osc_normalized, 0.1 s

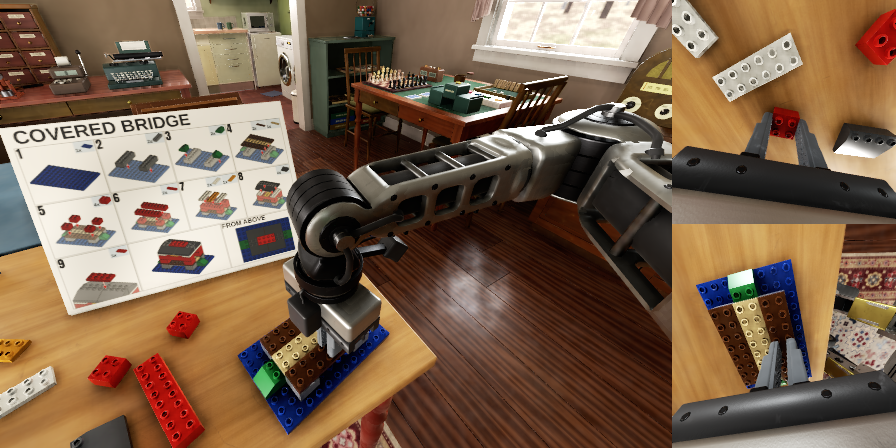R 312 -70 56, -1 0 -100, -90 -44 0, 9. L 282 480 22, 0 0 -100, -94 33 0, 30. Base. Camera 123 -24 405, 76 -22 -62, -28 -96 0

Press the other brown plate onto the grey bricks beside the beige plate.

[0.002, 0.006, -0.031, 0.000, 0.000, 0.000, 0.83, 0.000, 0.000, 0.000, 0.000, 0.000, 0.000, 1.00, 0.000, 0.000, 0.000]
